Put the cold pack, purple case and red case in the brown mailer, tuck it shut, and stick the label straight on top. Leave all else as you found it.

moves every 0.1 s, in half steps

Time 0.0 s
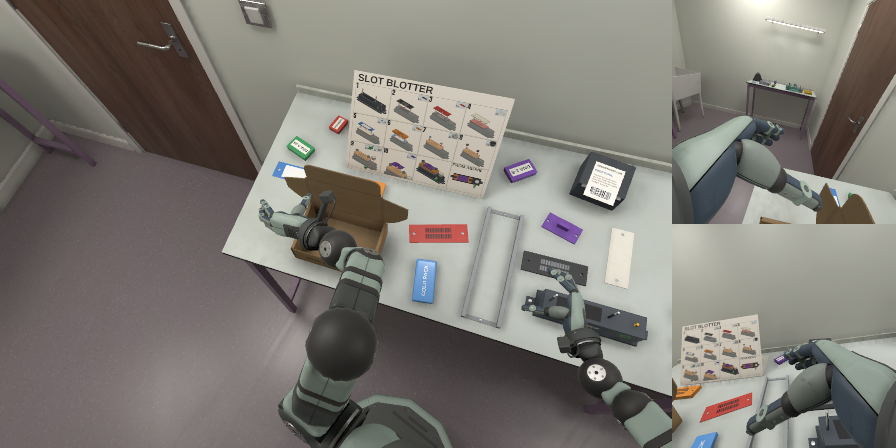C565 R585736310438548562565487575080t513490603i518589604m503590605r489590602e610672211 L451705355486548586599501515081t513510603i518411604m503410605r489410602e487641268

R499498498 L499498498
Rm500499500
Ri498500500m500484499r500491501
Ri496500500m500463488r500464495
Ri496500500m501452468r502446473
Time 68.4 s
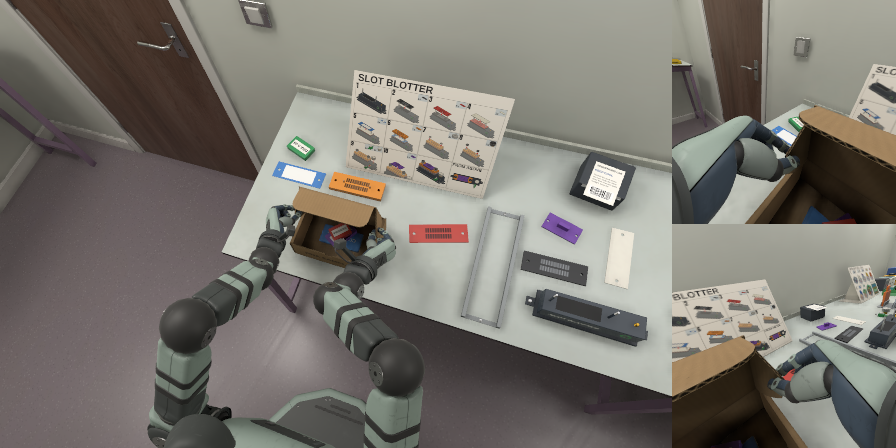C565 R500753354486557581599500517000t515535604i518546606m505537559r492534553e505689266 L448753372562558553565500424000t514467604i513453605m505463558r492466552e419676282

R489498501507502501500r500500498 L512498492504498495500t500492497i502510496r500500498
R487508493512500501500i499484493m500500497r500500498 L509508487509500491500t499491497i502512496m500500497r500500498
R487518484515498503500 L502520481510502488500t499490496i502513495r500500498
R488526477518496504500t499512495m500500498r500500498 L498530474511504486500t499489496m500500498r500500498
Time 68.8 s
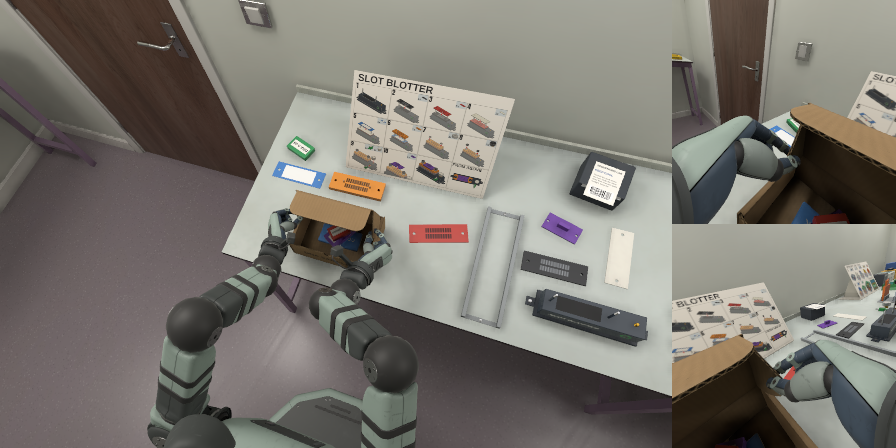C565 R498755353486551585599500516000t517534604i521546606m505537556r492534551e503690267 L449755370565551556565500424000t514467604i513452605m505463555r492466550e421678283

R490534476520494503500i495484493m500500498r500500498 L495536473512506485500m500499498r500499498
R490538480518494504500 L496540475511506486500
R491540482515496503500t498513495i493483492m500500498r500501498 L496544479507504487500t497490496i503515494
R492544484511496503500t499513495i492481492m500501498 L495540485508502489500e518538531
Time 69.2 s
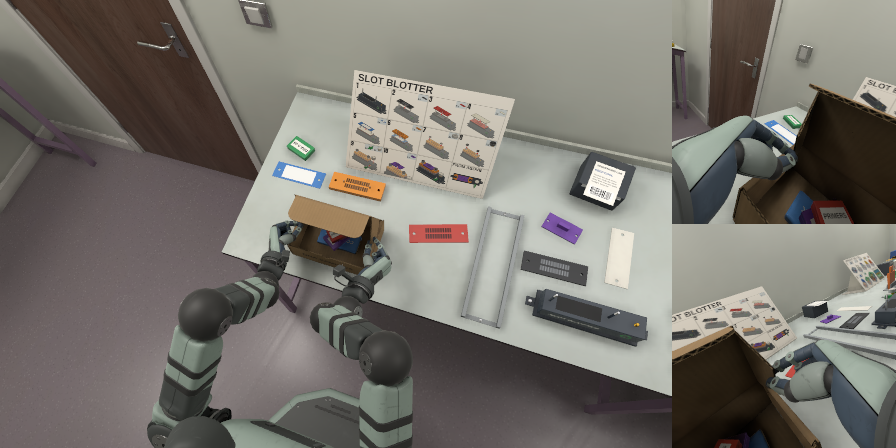C565 R497760349483538591598500519000t517534604i524547606m505537554r492534549e501695271 L448762365571539558563500422000t513463603i514457604m505462553r492465548e423683289

R494538488507498501500 L493528490507502492500t500497499i501504499r500499499e516530523
R497524490504500500500t498511495i498486494r500501499 L494518492504500495500t501495498i501506498m500500501r500499500
R498508492504500500500t500510496 Lt500502502i499498502m500501509r500501508
Rt500511495i502487494 Lt499500502i499502501r500502508
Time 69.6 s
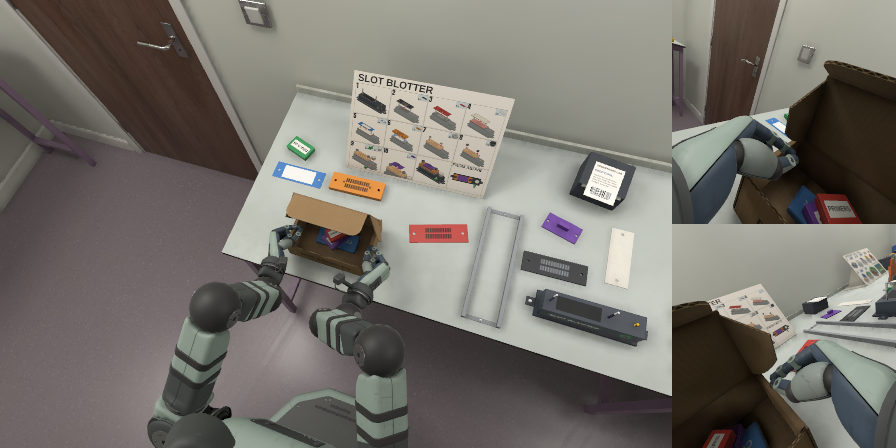C565 R496766348481534592598500520000t513537603i518542605m505538552r492535547e499700274 L447767364573535559563500422000t513465604i515455606m506463557r492465551e426688292

Rr499501499 Li499503500
Lt500497499i500505498
R502498499t503511496 L502500499t501490496i502511496m500500499r500500499
Rt503510496i501488495 Lt501493498i501507498m500500497r500500497
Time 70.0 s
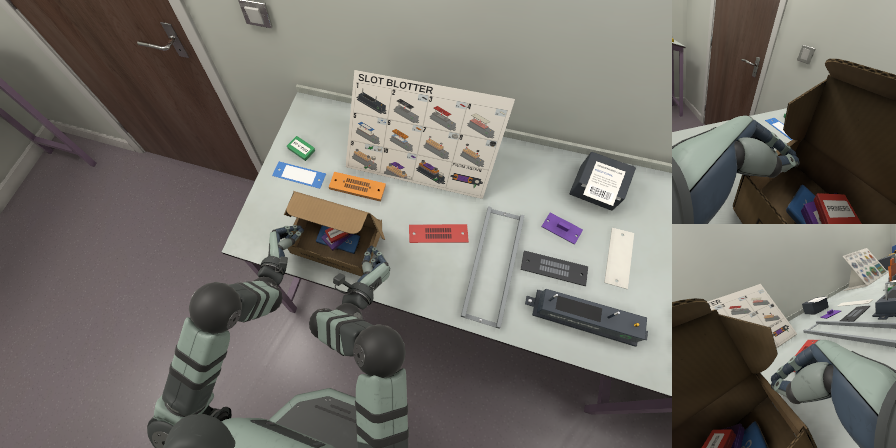C565 R496766348481534592598500520000t511537603i515542605m505538552r491536546e498700274 L447767364573535559563500422000t512465604i514457605m505463561r492466555e426688292

Rt502501500i499498499m500500499r500501499 Lt501494498
Rt502500500i500499500m500500501r500500501 Li501506498m500500498
R504486487495496498500t502498500i501501500m500499502r501499502 L487482488496500505500t501498499i501502499
R511470474489488497500t501491500i500508500m500499504r501498505 L470460477490498512500t501506500i500493501m500500501r500500501
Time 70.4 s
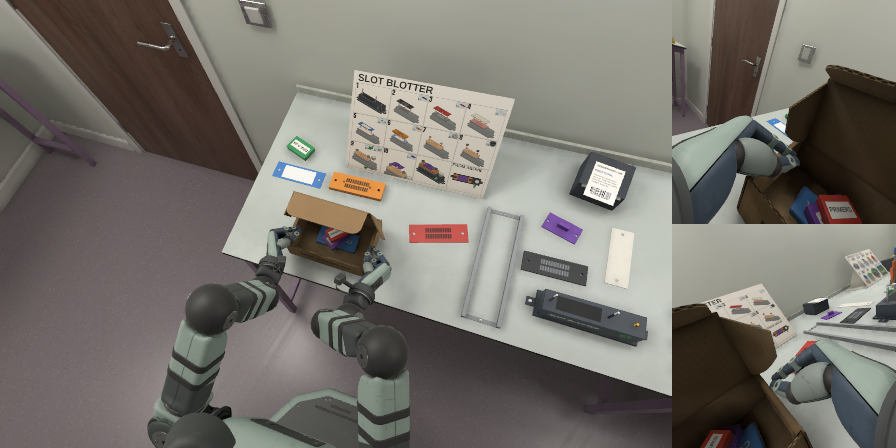C565 R496765347481536591598500521000t511535604i515544606m505538553r491536547e500698272 L446766364572537558563500422000t512466605i514458605m506463559r492466552e425685290

R519454466484482495500t501485500i499514500m500498507r501498508 L457440482485496519500t501513499i499486501m500500503r500500503
R525442465480480492500t500486500i498515500m500499507 L454426499481496523500t500514500i498483501m500500504
R530440480478478491500 L463430519481498523500t500511500i499486500
R535442502478478493500t500496500m500501503 L474444533483498520500t500505500i499493499
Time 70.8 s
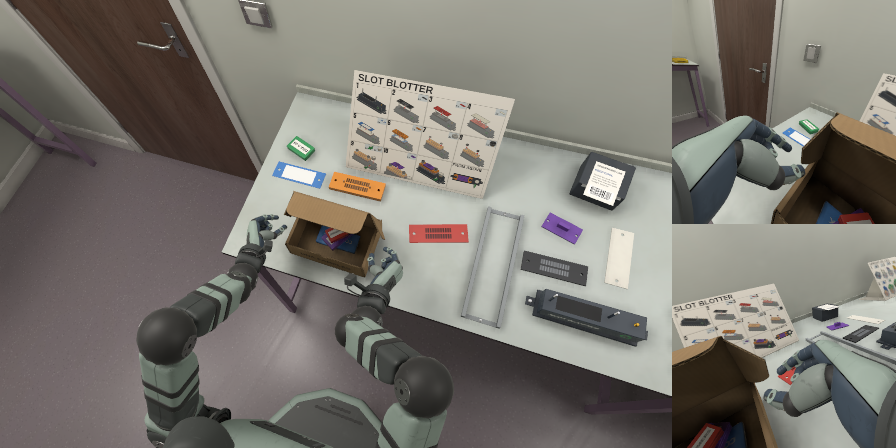C565 R502753341469551580593499536014t512520604i513559606m505536561r492534555e516684258 L435750365563556554565500424015t512480605i513442606m506463563r492466555e413672277

R536448518481478494500i499502500m500500502 L486466530490498512500
R532458519483482493500 L496486513496500505500
R520472512488488495500m500500501
hold
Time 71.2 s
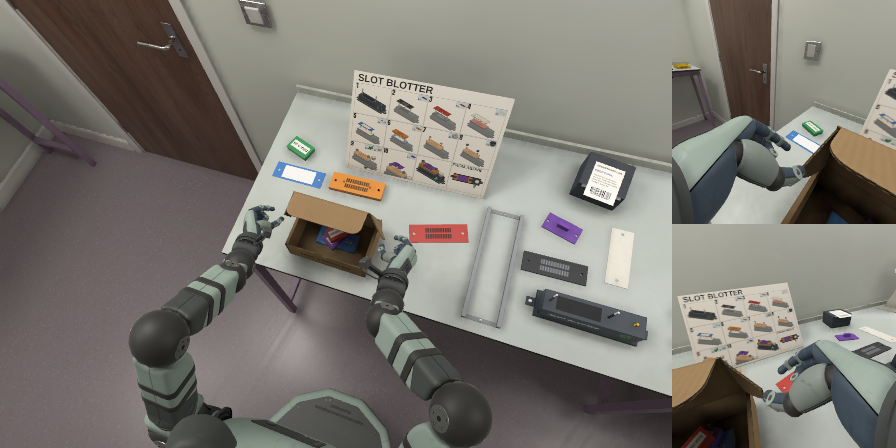C565 R508746344463560571589500547016t512519604i513560606m505536562r492534555e527681248 L435748368560561552566500424015t513480604i513441606m506463563r492466555e410670276

R498494496
Rt501500501
R499500498 L499500498
hold
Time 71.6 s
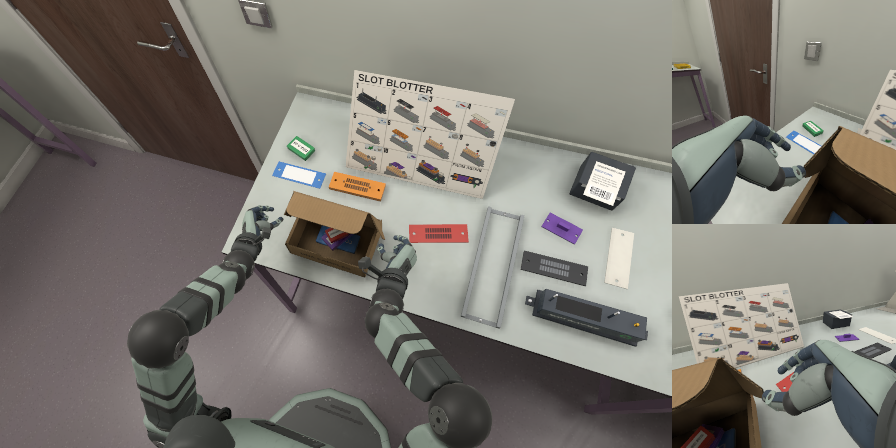C565 R508745344463560571588500547016t513519605i513560606m505536562r492534555e527680247 L434748368560560552566500424015t513480604i513441606m506463563r492466555e410670276

Rt500501500
R499500498 L500500500
hold
L499500498
hold
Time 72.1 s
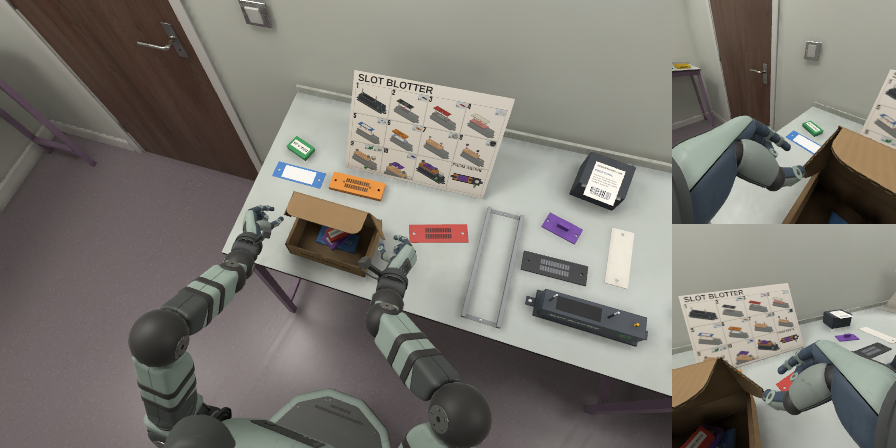C565 R508746344463560571589500547015t513520604i513560606m505536562r492534555e527681248 L434748368560560552566500425015t513480604i513441606m506463563r492466555e411670276

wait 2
R503498496 L504498498 B499502500
R510498497 L510498497 B498504500
R514498497 L513498498 B498507500
R517498498 L517498498 B497509500
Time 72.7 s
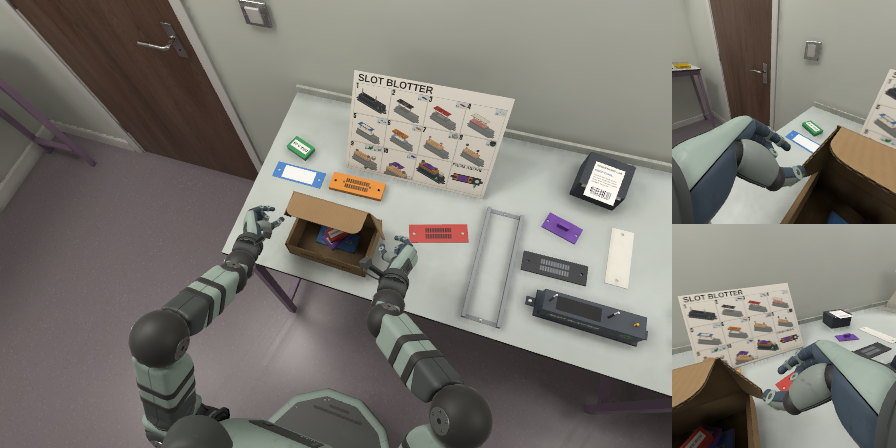C565 R508746344463560571589500547015t513520604i513560606m505536562r492534555e527681247 L435748368560560552566500425015t513480604i513441606m506463563r492466555e410670276

R520498499 L521500498 B496511500
R524498499 L524500499 B495512500
R528498497 L526498498 B495513500
R528498497 L528498497 B495514500
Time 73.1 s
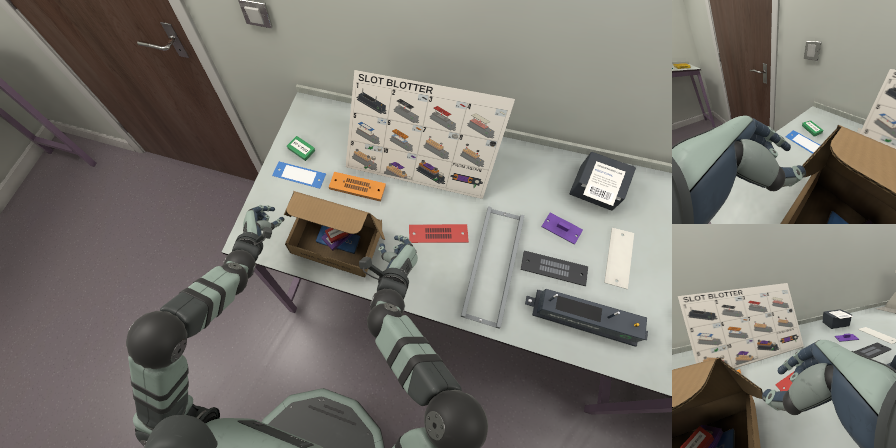C565 R508746344463560571589500547015t513520604i513560606m505536562r492534555e526682244 L435748368560560552566500425015t513480604i513441606m506463563r492466555e409671275

R528498497 L528498497 B495514500
R527500500 L529500499 B495513500
R524498499 L524500499 B496512500
R524500499 L523498497 B496511500
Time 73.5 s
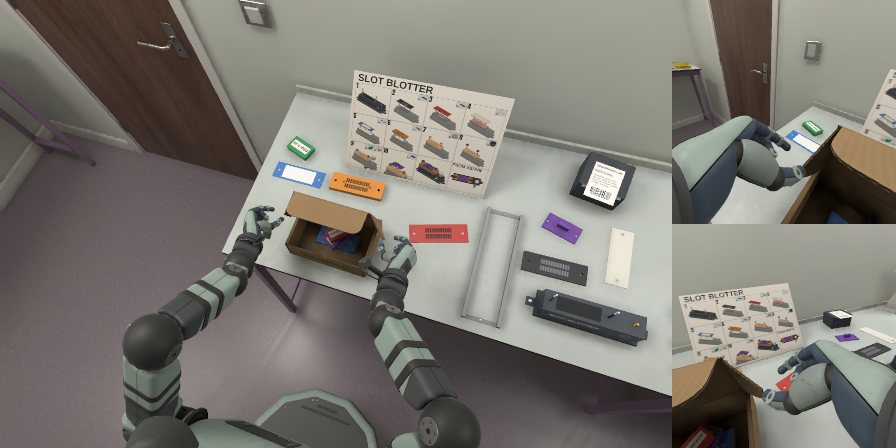C565 R508746344463560571589500547015t513520604i513560606m505536562r492534555e523683242 L434748368560560552566500425015t513480604i513441606m506463563r492466555e407673275

R520498499 L519498497 B497509500
R514498497 L513498498 B498507500
R510498497 L510498497 B498505500
hold
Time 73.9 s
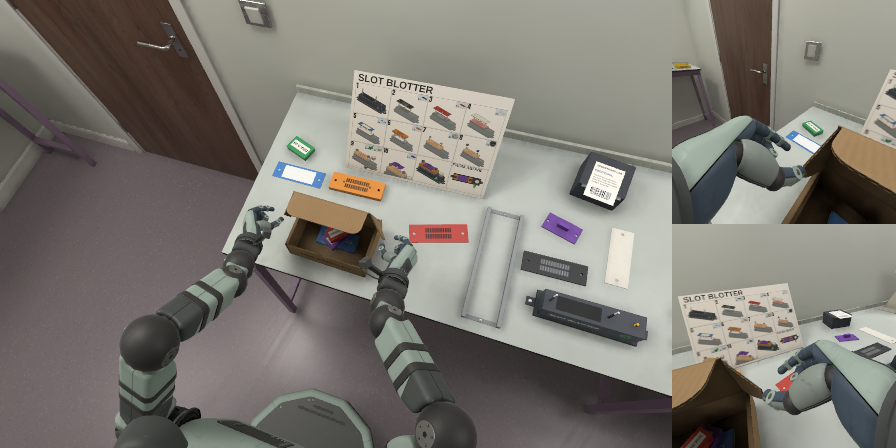C565 R508746344463560571589500547015t513520604i513560606m505536562r492534555e522684241 L434748368560560552566500425015t513480604i513441606m506463563r492466555e405673275

L501498497
hold
hold
hold
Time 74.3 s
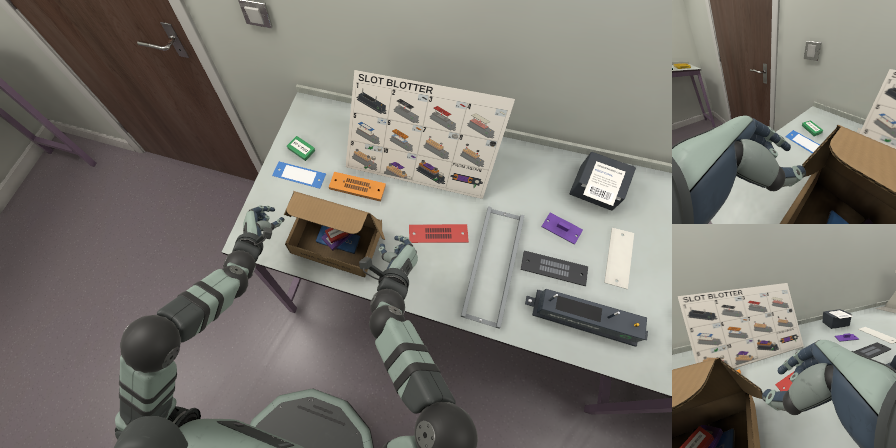C565 R508746344463560571589500546015t513520604i513560606m505536562r492534555e522684241 L435748368560560552566500425015t513480604i513441606m506463563r492466555e405673275

hold
R490508512 L505508506e497510520
R483520524500502500500 L515516512e495516534
R483524529 L516520519e502520535
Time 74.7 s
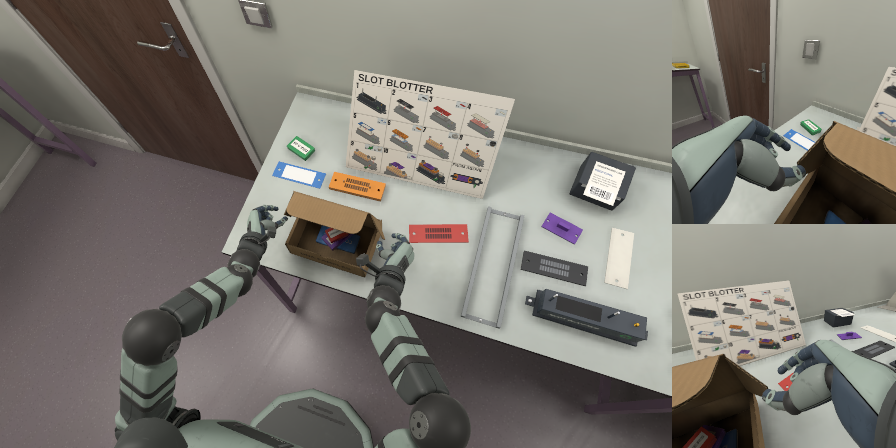C565 R506749347463560571589500546015t513520604i513560606m505536562r492534555e520685244 L437750369560560552565500424015t513480604i513441606m506463563r492466555e405675278

R484520526t500501500i500498500 L515518517t500498500i500503500
R486516521 L515516512t500497499i500503499
R489514514t501507499i501493499m500500499 L515512508t501491498i501509498m500500498r500500499
R493508508t500502500i500498500m500501500 L509508504t500499500i500501500m499500500r500500501
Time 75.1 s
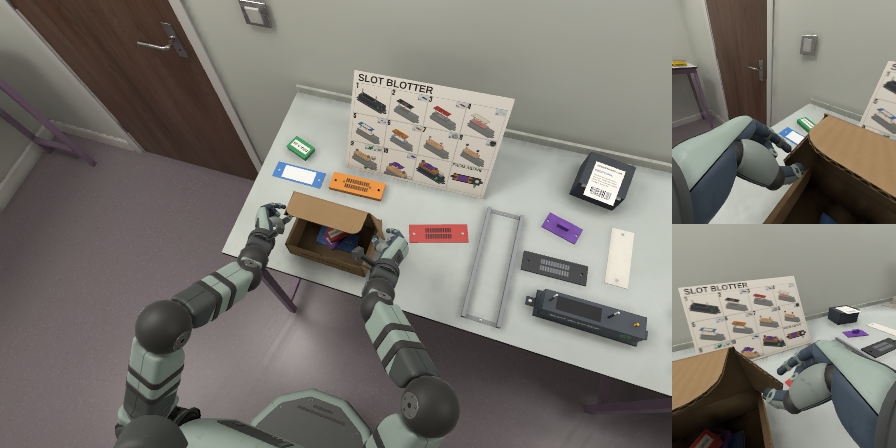C565 R504753352463560571589500546011t513523604i513556605m505536562r492534555e517688250 L441754373560560552566500424008t513475603i513447604m506463562r492466555e407679282

Rt500505499i500494499m500500499 Lt500495499i500505499m500500499r500500499
Rt499499500i499501500m500500501 Lt500491498i501510497m500500497r500500498
Rt500502500i500497500m500499500 Lt500500501i500500501m500500501r500500501
Rt500507498i501493498m500500498r500500498 Lt500500501i500500501m500500501r500500501
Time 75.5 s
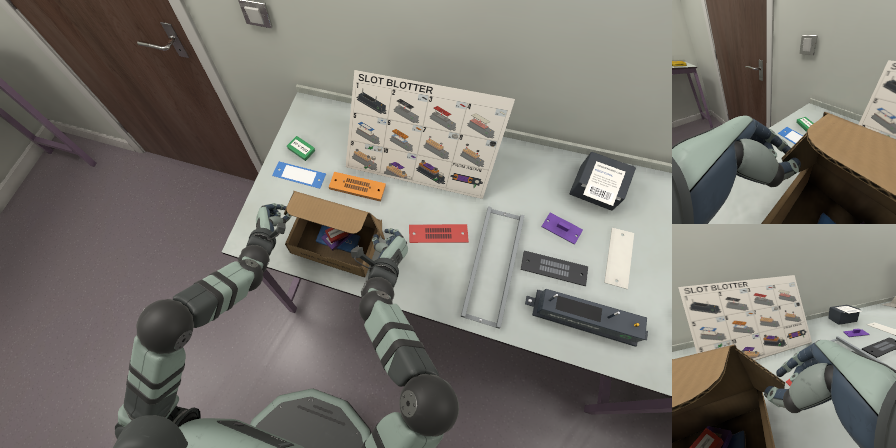C565 R504753352463560571589500546008t513525604i513555605m505536562r492534555e517688251 L441754373560560552566500424002t513471603i514451604m505463561r492466555e408679282

Rt500501501i500499501m500501500r500500501 Lt499501502i499498502
Rt500502501i500498501m500501501 Lt500498501i500503501
Rt500500501i500500501 Lt499496500i500504500
Rt500504500i500495500m500500501 Lt500495500i501505500
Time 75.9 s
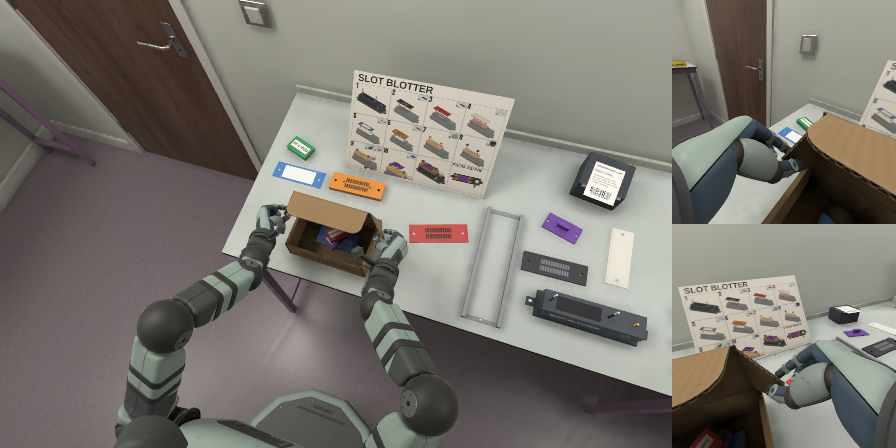C565 R504753352463560571589500546004t513528604i513551606m505537562r492534556e517688251 L441754373560560552566500424000t513470605i513452606m505463562r492466555e408679282

Rt500505500i501494500 Lt500495500i501506500
Ri500495500 Lt500495500
Rt500504500i501494500 Lt500497500i500502500
Rt500505500 Lt501493497i501508497m500500499r500500499
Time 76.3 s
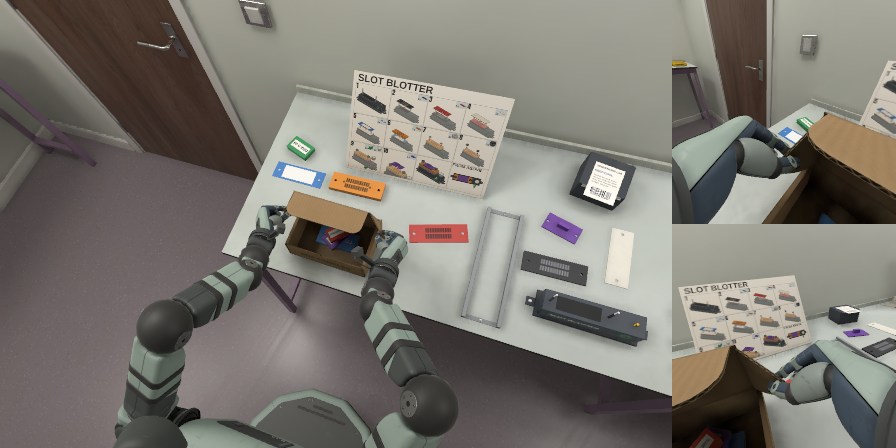C565 R504753352463560571589500546000t513532605i514546606m505537563r492534556e517688251 L441754373560560552566500424000t513468605i514454606m505463562r492466555e408679282

Rt500505500i500499500 Lt502486494i503515493m500500497r500500497
Rt500506498i501492497m500500499r500500499 Lt502482492i504519491
Rt501512495i502485494m500500497r500500497 Lm500500497
Rt502517491i504479490 Lt500482492i499518491m500500497r500500498
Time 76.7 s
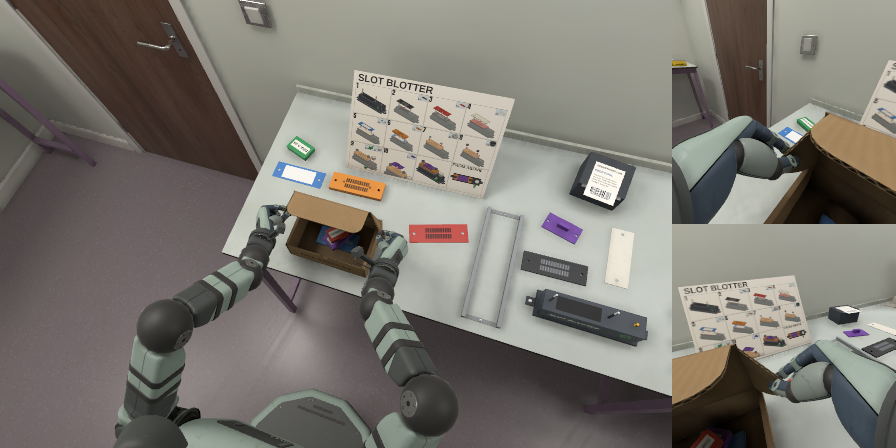C565 R504753352463560571589500546000t513533605i514544606m505537561r492534554e517688251 L441754373560560552566500425000t513466604i514456605m505463559r492466552e408679282

R496498497500502500500i504481491m500500497 Lr500500498
R491496500500512500500t502519492m500500497r500500498 L501494502m500500497r500500498
R484492504500522500500r500500498 L504488507
R477490507500528500500m500500497r500500498 L505486509m500500498r500500498
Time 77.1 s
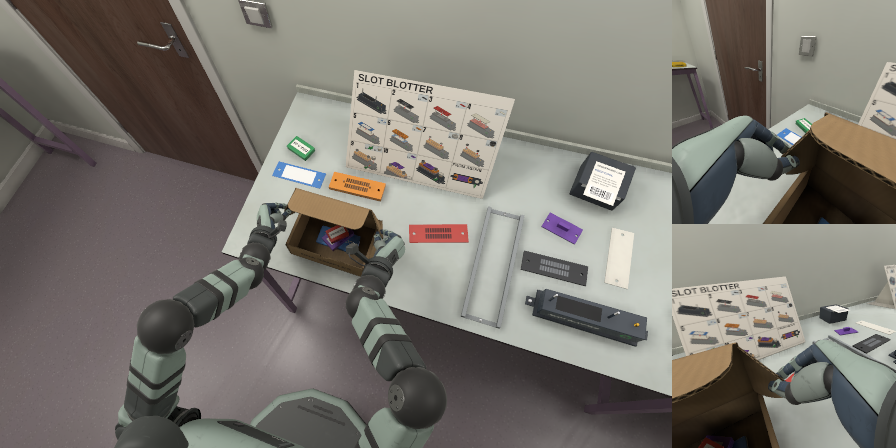C565 R503752353472560575594500535000t513533604i514544605m505537558r492534552e512687254 L442753374560560552566500425000t513466604i514456605m505463556r492466550e408679282

R473490509500532500500 L506488508m500500498
R470492511500530500500m500500498r499500498 L512488505
R470492511502528499500t502518492m500500498 L514490502m500499498r500499498
R471494510502520499500 L517492498502498499500
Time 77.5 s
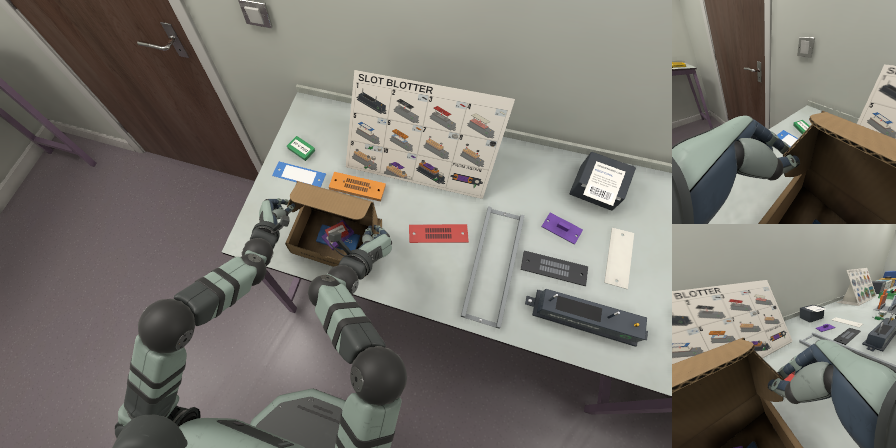C565 R498750356489560579599500514000t514534604i514544606m505537555r491534550e498688262 L444751376560560553566500425000t513466604i514455605m505463554r492466548e408679282

R471496508502512499500i504481491m500500498r500501498 L517496494502496499500e505508506
R476502501505506502500 L513502486504498495500e497506513
R478506493510500502500 L507506483507500492500t501483493r500499499e495506512
R484504495 L506504486505502493500
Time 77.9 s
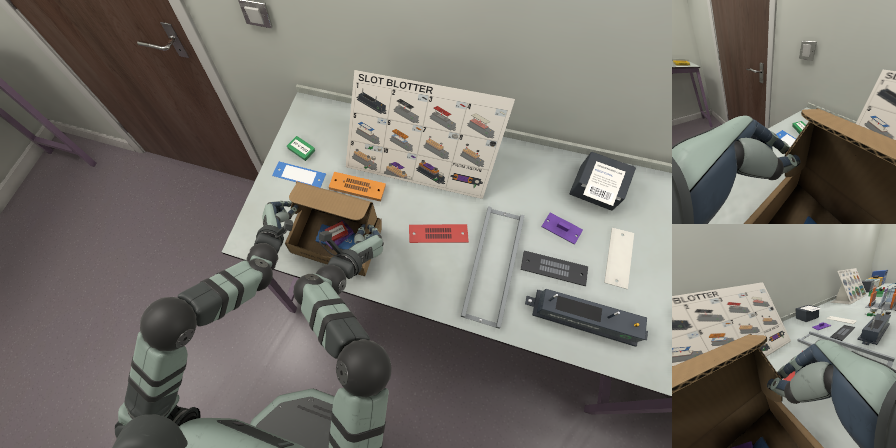C565 R494751356492557582600499510000t515534604i514546606m505537554r491535548e492689265 L445752374561557556568500426000t514466604i514454606m505462553r492465547e408680283

R489502497t499517493m500501499r500501499
R493498499503498501500 L504498495
Lt499484493
hold
R492500497 L504500494
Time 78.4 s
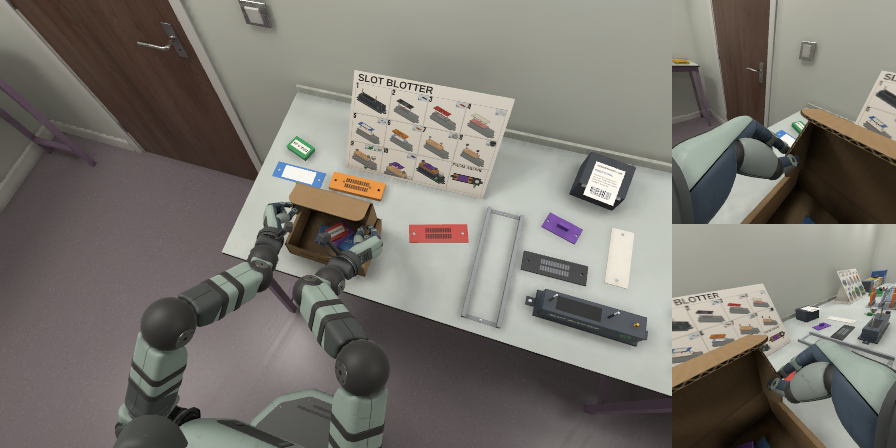C565 R494751356493556582600499509000t515534604i514546606m505538553r491536547e491690265 L446752374561556556568500426000t514466604i513454606m505462553r492464547e408680284

R487510488508498503500 L501510484505502493500
R483520480515498503500 L498520474510502488500
R481528476520496503500 L496528471512502485500
R483534475520496503500 L496534471512502485500e505522527
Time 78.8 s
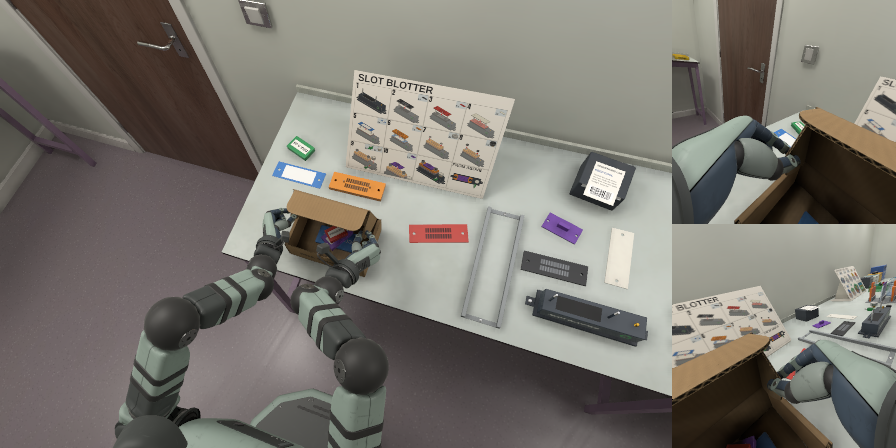C565 R492754353492548587600499509000t515534604i514546606m505538553r491536547e490691267 L445755370564548560568500427000t514466604i513454606m505462553r492464547e410682284

R485538476516496505500 L495538473511504486500e494526537
R489538479513494504500 L495538478508506489500e498528532
R492538484513492503500 L494538480506506490500
R495536487510494502500 L496536484504504491500
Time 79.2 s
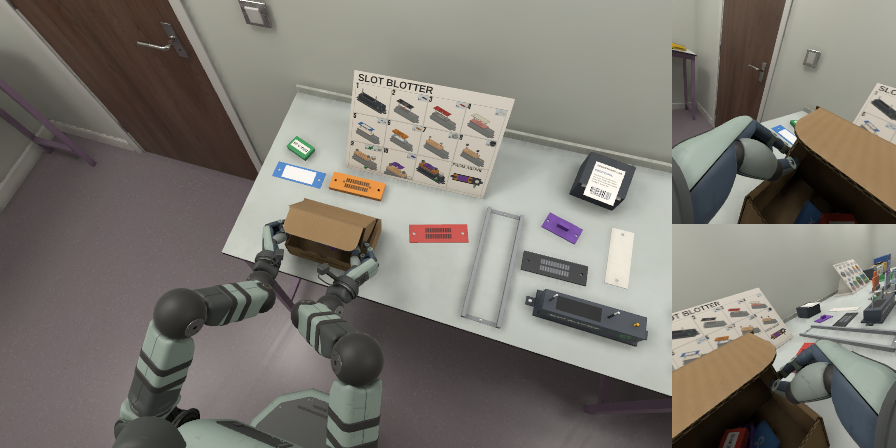C565 R490762348489538592599499512000t513534604i513547606m505538553r491536547e489696271 L443762366569538562567501425000t511467604i514454606m505462553r492464547e411688290

R496530488505496502500 L498530487504502494500
R494524492504496503500 L497524490
R495516496 L499514494499504498500
L502506495
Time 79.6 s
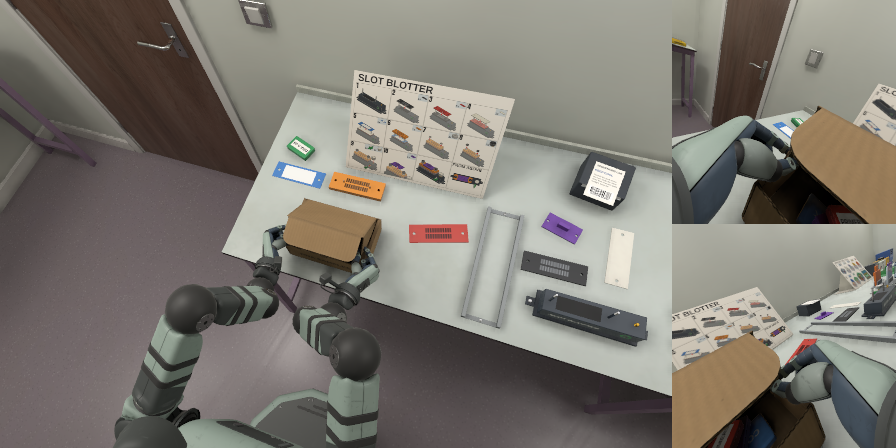C565 R490766347488534593599499513000t512534604i513547606m505538553r491536547e488700273 L442766365570534563566501425000t511467604i514454606m505462553r492464547e413692293

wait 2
Rt501513495i503483493 Lt503485495i503519492
Rt500504498i501494498 Lt504488496i503517493r500499500
Rt500499500i499500500 Lt503490497i502514495
Ri498501500 Lt503491497i502513495
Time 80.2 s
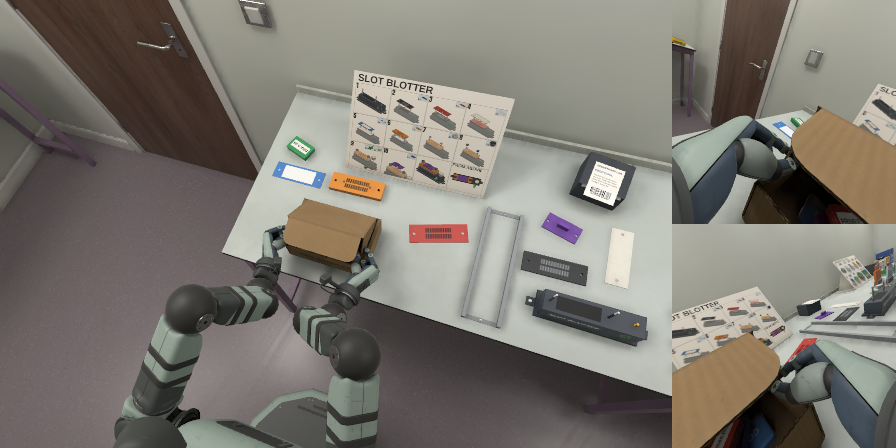C565 R490766347488534593599499513000t512532604i515547606m505538553r491536547e488700273 L442767365570534563566500425000t511468604i513454606m505462553r492464547e413692293

Lt503492498i502512496
Rt500499500i500500499 Li502511496
Rt500497500i500502499 Lt503493498
Rt500493500i500506499m500499502r500499502 Li501510497r500501501
